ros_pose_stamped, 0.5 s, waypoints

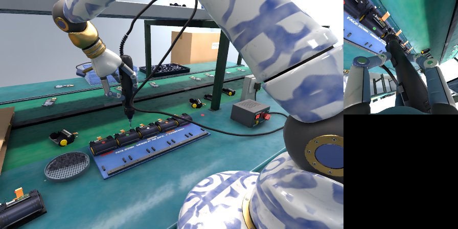R 598 23 194, 2 -54 -84, 35 -79 51, 37, tips 0 -32 145, 19 13 148, -22 11 149. Base. Camera 41 283 399, 69 -57 -44, -63 -78 3
pose: {position: {x: 0.5976, y: 0.0234, z: 0.1943}, orientation: {x: 0.944, y: 0.175, z: -0.039, w: 0.276}}
gripper: {position: 0.0371}
thumb: {thumb_x: 0.0000, thumb_y: -0.0319, thumb_z: 0.1451}
index: {index_x: 0.0192, index_y: 0.0129, index_z: 0.1479}
middle: {middle_x: -0.0221, middle_y: 0.0109, middle_z: 0.1485}
base: {forward: 0.0000, left: 0.0000, turn_left: 0.000}

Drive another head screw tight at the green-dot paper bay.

pose: {position: {x: 0.5968, y: 0.0246, z: 0.1883}, orientation: {x: 0.944, y: 0.175, z: -0.040, w: 0.278}}
gripper: {position: 0.0223}
thumb: {thumb_x: 0.0000, thumb_y: -0.0226, thumb_z: 0.1423}
index: {index_x: 0.0033, index_y: 0.0057, index_z: 0.1409}
middle: {middle_x: -0.0031, middle_y: 0.0048, middle_z: 0.1396}
base: {forward: 0.0001, left: 0.0000, turn_left: 0.000}
